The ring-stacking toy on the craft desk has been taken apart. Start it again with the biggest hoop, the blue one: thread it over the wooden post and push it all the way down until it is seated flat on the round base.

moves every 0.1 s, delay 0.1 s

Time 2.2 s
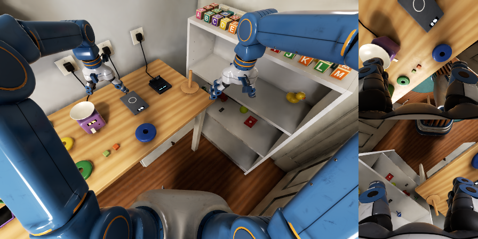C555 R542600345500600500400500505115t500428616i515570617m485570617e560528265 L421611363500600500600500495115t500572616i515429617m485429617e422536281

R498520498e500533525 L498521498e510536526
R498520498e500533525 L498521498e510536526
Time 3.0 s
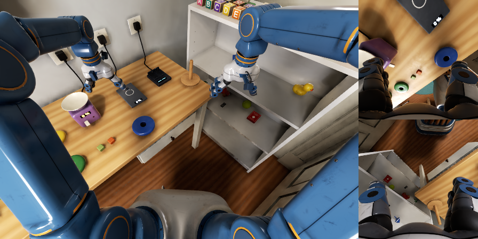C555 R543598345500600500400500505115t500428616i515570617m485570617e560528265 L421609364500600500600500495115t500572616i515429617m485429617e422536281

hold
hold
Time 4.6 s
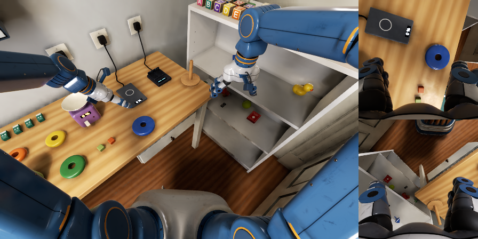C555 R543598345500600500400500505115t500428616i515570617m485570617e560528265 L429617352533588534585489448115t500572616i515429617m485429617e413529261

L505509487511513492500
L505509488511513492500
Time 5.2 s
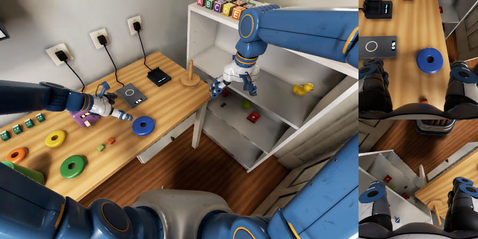C555 R543598346500600500400500505115t500428616i515570617m485570617e560528265 L434622345558570542562495422115t500572616i515429617m485429617e405533258

L507510489511513493500
L507510490511513493500
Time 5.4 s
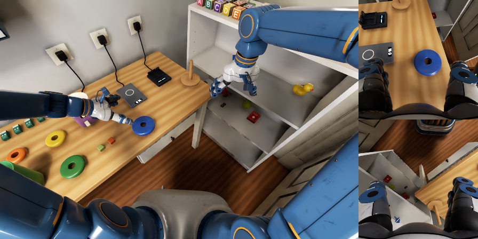C555 R543598346500600500400500505115t500428616i515570617m485570617e560528265 L436623344564565542556498417115t500572616i515429617m485429617e403535259

L507510491511512493500
L507510492510512493500
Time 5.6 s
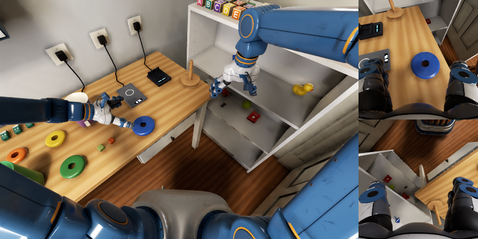C555 R543598345500600500400500505115t500428616i515570617m485570617e560528265 L438626342573556540546504411115t500572616i515429617m485429617e397540260

L506509493509511494500
L505508495508508495500
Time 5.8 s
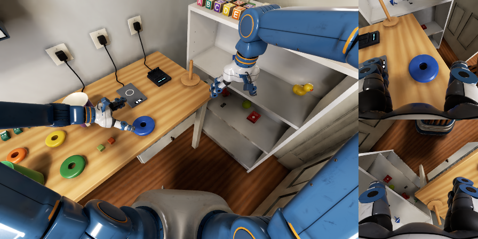C555 R543598345500600500400500505115t500428616i515570617m485570617e560528265 L440628341579549537538508408115t500572616i515429617m485429617e393544262

L504507496505505497500
L503506497502503499500
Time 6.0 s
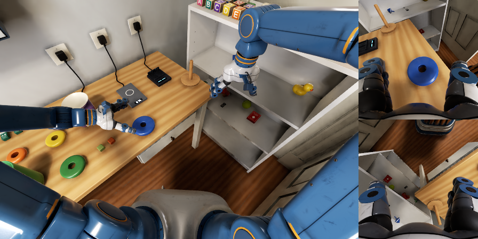C555 R543598345500600500400500505115t500428616i515570617m485570617e560528265 L441629341581546536536511407115t500572616i515429617m485429617e392546263

L502504497
hold
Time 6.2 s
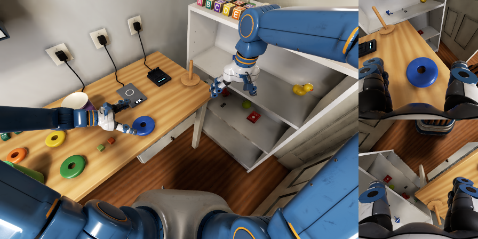C555 R543598345500600500400500505115t500428616i515570617m485570617e560528265 L442630340582545535534512407115t500572616i515429617m485429617e390547264

hold
hold
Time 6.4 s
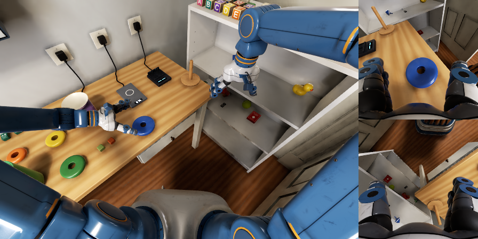C555 R543598346500600500400500505115t500428616i515570617m485570617e560528265 L442630340582546535534512407115t500572616i515429617m485429617e390547264

hold
hold
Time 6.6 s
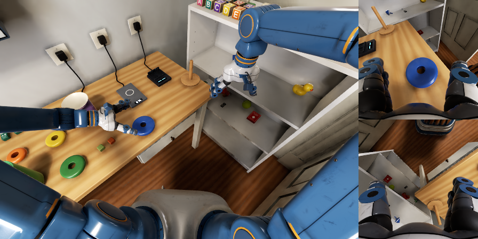C555 R543598346500600500400500505115t500428616i515570617m485570617e560528265 L442630340582546535534511407115t500572616i515429617m485429617e390547264

L497502497
L496502496
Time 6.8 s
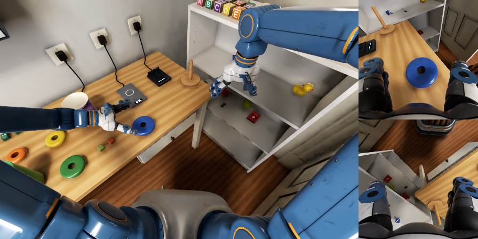C555 R543598346500600500400500505115t500428616i515570617m485570617e560528265 L442630340582546535534512407115t500572616i515429617m485429617e390547264

hold
hold
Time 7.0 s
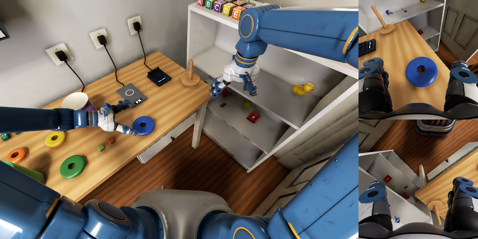C555 R543598346500600500400500505115t500428616i515570617m485570617e560528265 L442630340582546535534512407115t500572616i515429617m485429617e390547263

hold
L499506498
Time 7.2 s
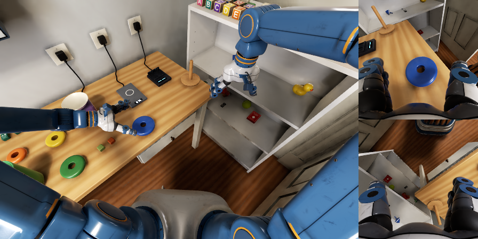C555 R543598346500600500400500505115t500428616i515570617m485570617e560528265 L442630340582546535534512407115t500572616i515429617m485429617e390547263

L500513498
L502523500
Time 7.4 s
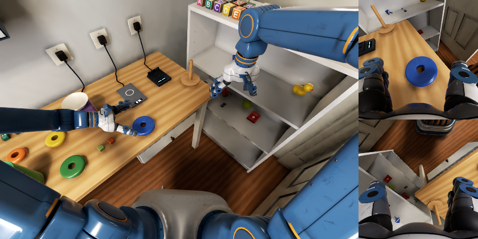C555 R543598346500600500400500505115t500428616i515570617m485570617e560528265 L442632340582546535534512407115t500572616i515429617m485429617e389549264

L505531501
L508533502
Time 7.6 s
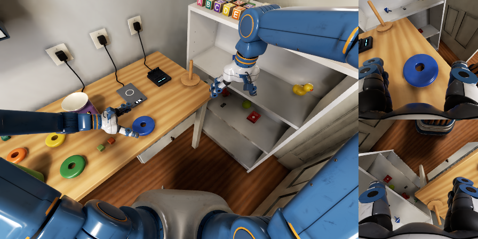C555 R543598346500600500400500505115t500428616i515570617m485570617e560528265 L443639341582545535534511407115t500572616i515429617m485429617e386555267

L510530503
L512523503
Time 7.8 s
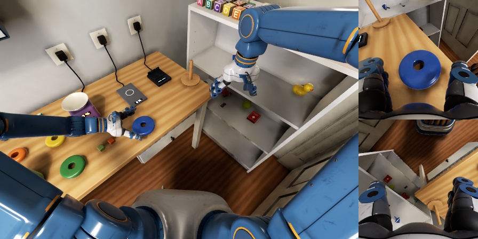C555 R543598345500600500400500505115t500428616i515570617m485570617e560528265 L446646342582545535534511407115t500572616i515429617m485429617e384561271

L513517503
L511510503
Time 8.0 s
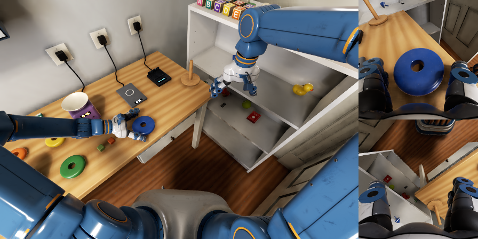C555 R543598345500600500400500505115t500428616i515570617m485570617e560528265 L448648342582545535534511407115t500572616i515429617m485429617e383563272

L508505502
hold
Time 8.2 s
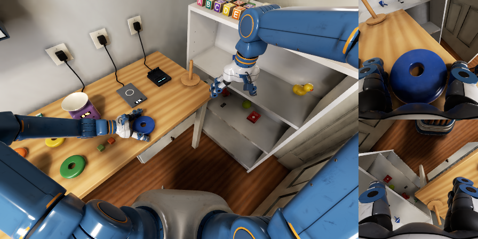C555 R543598345500600500400500505115t500428616i515570617m485570617e560528265 L451650344582546535534511407115t500572616i515429617m485429617e383565274

hold
L499501498
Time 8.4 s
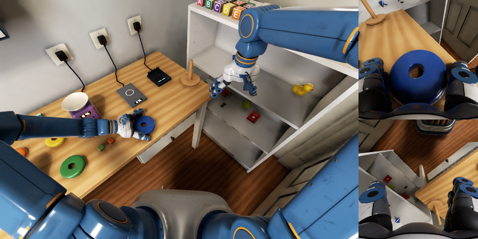C555 R543598345500600500400500505115t500428616i515570617m485570617e560528265 L452650344582546535534511407115t500572616i515429617m485429617e383566274

Li500506500
Li500511500
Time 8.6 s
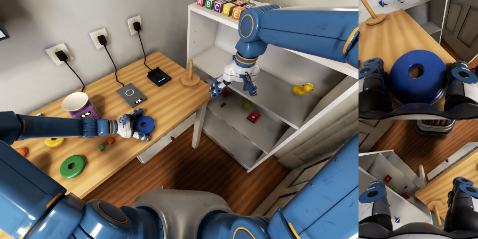C555 R543598345500600500400500505115t500428616i515570617m485570617e560528265 L452650344582546535534511407115t500572616i515430617m485429617e383566274

Li500512500
Lt500491504i500503502m500508503
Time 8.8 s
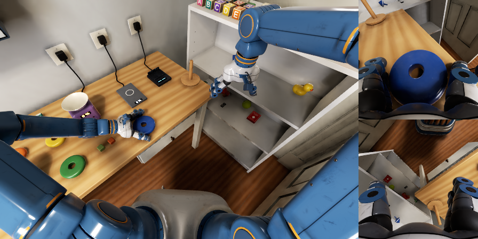C555 R543598345500600500400500505115t500428616i515570617m485570617e560528265 L452650344582546535534511407115t500572616i515437618m485429617e383566274

Lt500481507i500508504m500516505
Lt500472507i500514505m500523506
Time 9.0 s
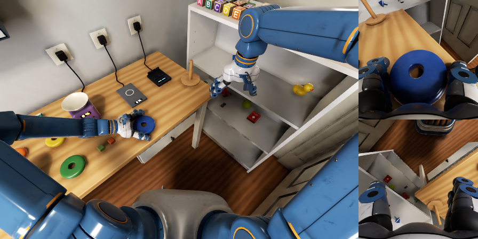C555 R543598345500600500400500505115t500428616i515570617m485570617e560528265 L452650344582546535534511407107t500566618i515440619m485433619e383566274

Lm500521505
Lt500482502i500512501m500522504
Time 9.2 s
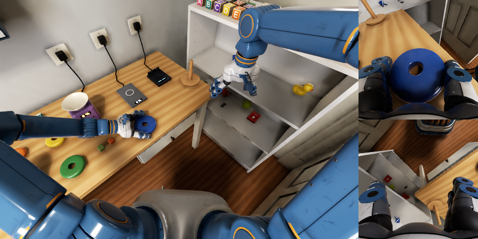C555 R543598346500600500400500505115t500428616i515570617m485570617e560528265 L452650344582546535534511407094t500558621i515449622m484434619e383566274

Lm501524504
Li500505500
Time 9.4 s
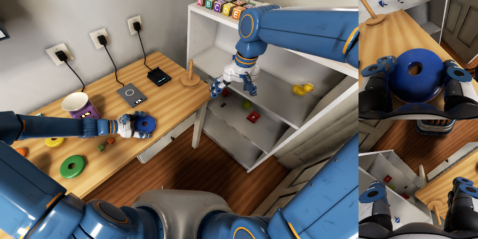C555 R543598346500600500400500505115t500428616i515570617m485570617e560528265 L452650344582546535534512407090t500557621i515454622m484434619e383566274

L499502499500500499500t500485501i500503500m502525504
Lm502525503
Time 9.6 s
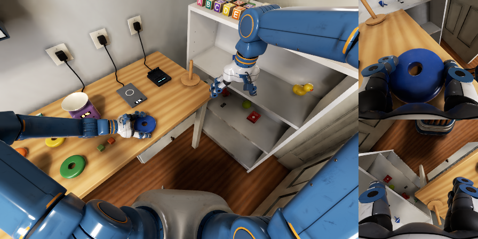C555 R543598346500600500400500505115t500428616i515570617m485570617e560528265 L452650344582546535534511407090t500557621i515456622m484434619e383566274

hold
L499499498
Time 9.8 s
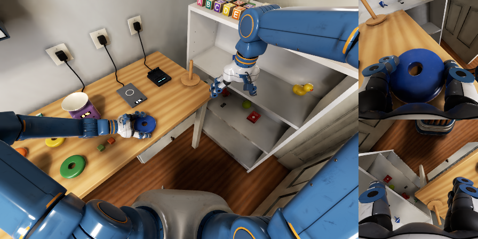C555 R543598346500600500400500505115t500428616i515570617m485570617e560528265 L452650344582545535534511407089t500557621i515457622m484434619e383566274

L498495498
L500486500t500484500i500501499m502526503
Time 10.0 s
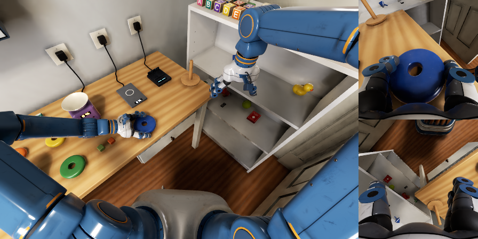C555 R543598345500600500400500505115t500428616i515570617m485570617e560528265 L452649344582545535534511407089t500557621i515457622m483434619e383566274

L502477502
L505468506500499500500
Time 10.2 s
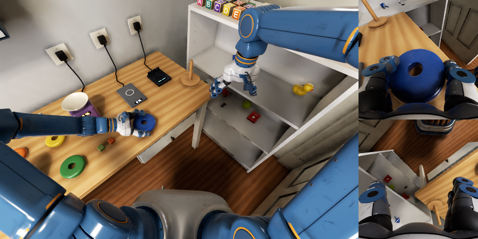C555 R543598345500600500400500505115t500428616i515570617m485570617e560528265 L452644345582545535534511407088t500557620i515458622m483434618e385561273

L509462512500498500500t500481498i500508495m504531499
L515462519500495500500t500483496i500503496m504527499
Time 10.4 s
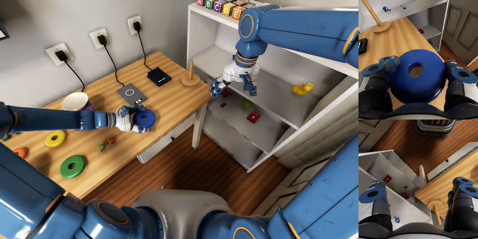C555 R543598345500600500400500505115t500428616i515570617m485570617e560528265 L454638347581546536535511407088t500557620i515458621m483435618e387558272

L519466524501492500500t500488497i500496497m504522500
L523471528501490499500t500493498i500489499m504517501
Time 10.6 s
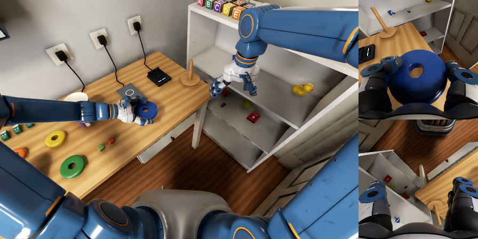C555 R543598345500600500400500505115t500428616i515570617m485570617e560528265 L459628353579546541541511409087t500558617i515462618m483436616e392550272

L525476530500488499500t500495500i500488500m504515502
L526480532500488499500t500496500i500490500m502513502
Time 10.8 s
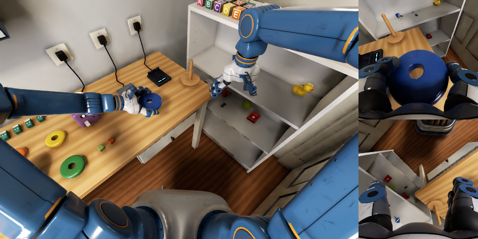C555 R543598345500600500400500505115t500428616i515570617m485570617e560528265 L464623359576546546547511412090t500560616i515456618m484436616e394549272

L527484533500488499500t500496501i500492500m501511502
L529489533500488499500m501509502
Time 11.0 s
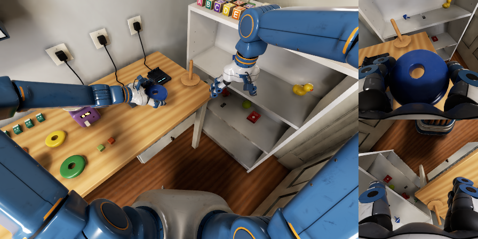C555 R543598345500600500400500505115t500428616i515570617m485570617e560528265 L471618369571546554556511418095t500561615i515450618m485437616e396550277

L531493533500488500500i500496499
L531495533500488500500t500495501m501508501e516544553
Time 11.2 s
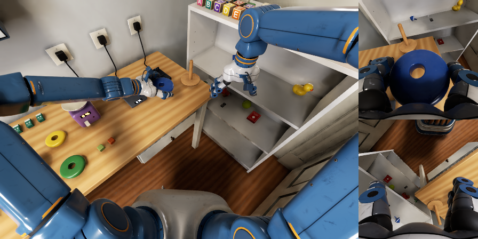C555 R543598345500600500400500505115t500428616i515570617m485570617e560528265 L478615378565546560563511423096t500562615i515447618m485437616e395557283

L530496534500488499500t500496501m501507501e525544554
L530498535500488499500i500498500
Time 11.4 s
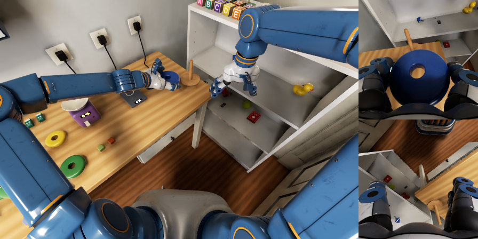C555 R543598345500600500400500505115t500428616i515570617m485570617e560528265 L485613386560546566570510429097t500562615i515446617m484438616e396566291

L530499535500488500500
L530499536501487501500
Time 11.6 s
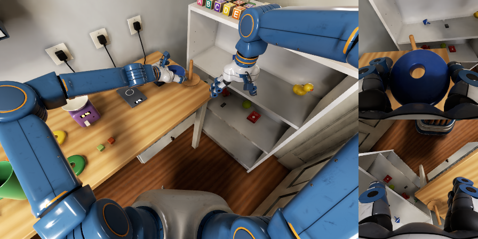C555 R543598345500600500400500505115t500428616i515570617m485570617e560528264 L492612395554546571576510436098t500562615i515445618m484438616e403570299

L530501536501487501500e563525545
L528502533500489500500t500494501i500501500m501507502e565525540
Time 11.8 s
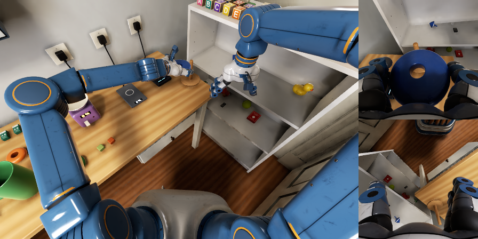C555 R543598345500600500400500505115t500428616i515570617m485570617e560528265 L497611402548546575580511441098t500562615i515445618m484438616e407572303

L525504530500492500500m501508502e566523533
L520504525501495500500e562521526
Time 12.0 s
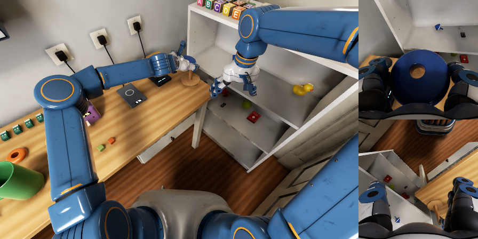C555 R543599345500600500400500505115t500428616i515570617m485570617e560528264 L505612412542546578585510448098t500562615i515445618m484437616e421576311

L516503518e556521521
L511502512e549523518
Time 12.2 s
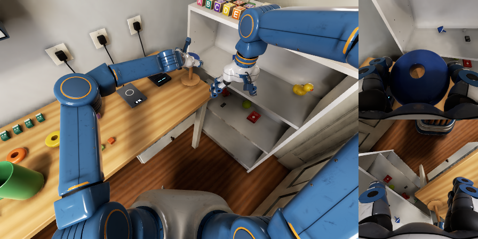C555 R543598345500600500400500505115t500428616i515570617m485570617e560528264 L508611416541546579586510450097t500562615i515446618m484437616e425577313

L507504507
L504504501t500495501
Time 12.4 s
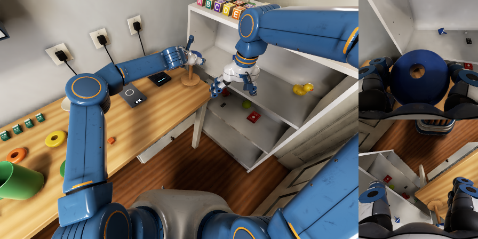C555 R543598345500600500400500505115t500428616i515570617m485570617e560528264 L511612420541546579586511450097t500562615i515446618m484437616e432579315

hold
Lm501508501
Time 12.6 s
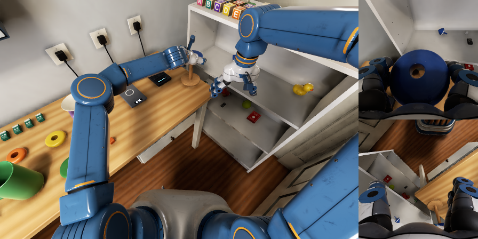C555 R543598345500600500400500505115t500428616i515570617m485570617e560528264 L512612421541546579586511450097t500562615i515446618m484437616e432579315

L498501494500500500500
hold
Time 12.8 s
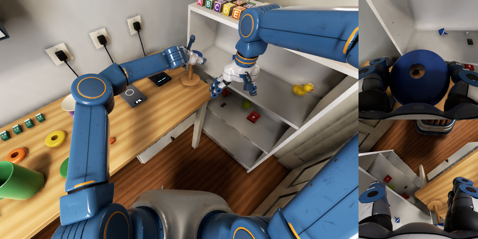C555 R543598345500600500400500505115t500428616i515570617m485570617e560528265 L511612421540546579586511450097t500562615i515446618m484438616e433579315

L500501493m501507502
L500501494t500496501i500499500
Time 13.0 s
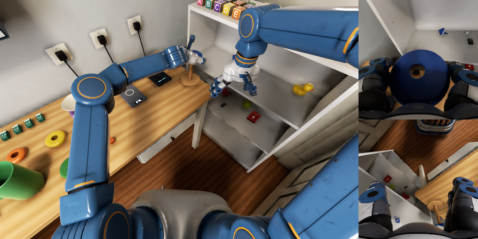C555 R543598345500600500400500505115t500428616i515570617m485570617e560528264 L511612421540546579586511450097t500562615i515446618m484438616e433579315

L499502497
L499505500
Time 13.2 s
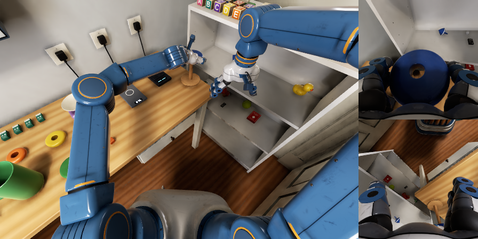C555 R543598345500600500400500505115t500428616i515570617m485570617e560528265 L511612422540546579586511450098t500562615i515446618m484437616e433579315

L499507500t500495501i500501500m501508501
L498508499t500493501m501509501
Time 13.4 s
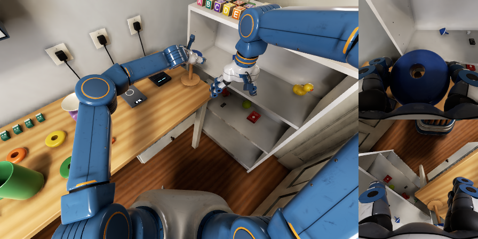C555 R543598345500600500400500505115t500428616i515570617m485570617e560528264 L511614424540546579586511450098t500562615i515445618m484438616e435581316

L499510496i500502500
L500512493500500498500
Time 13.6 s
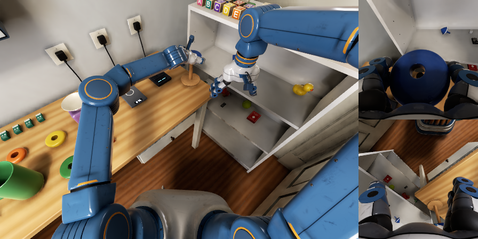C555 R543598345500600500400500505115t500428616i515570617m485570617e560528264 L511616426540546579586512450097t500562615i515446618m484438616e436583317

L500513492t500494501m501508502
L499515492t500495501i500499500
